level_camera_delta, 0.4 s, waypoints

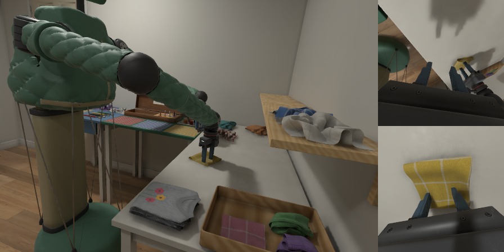R 129 418 967, 0 100 0, 66 0 75, 51. L 94 323 1233, 1 84 -54, 59 -44 -68, 44. Base. Camera 1213, 2 25 97, 100 -8 0

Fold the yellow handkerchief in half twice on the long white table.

R485502499500525500501 L500500500 B500500500
